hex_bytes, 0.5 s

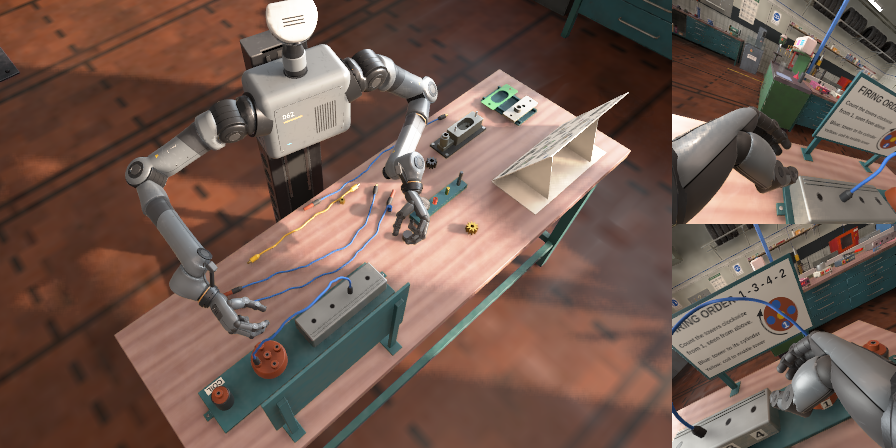R -234 1245 529, 86 49 17, 18 2 -98, 27, tips 17 25 123, 26 69 124, 6 69 125, -13 40 66. L 163 1250 781, -55 47 -68, -78 -1 63, 27, tips 17 -25 124, 25 -68 124, 6 -69 124, -13 -41 66. Base. Camera 2282, -2 83 55, 100 3 0

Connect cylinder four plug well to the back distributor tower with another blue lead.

A2D6A4A796F285285FB6480080080080080080080080080080080080071C5884B48348177F3B74800800800800800800800800800800800800800800800
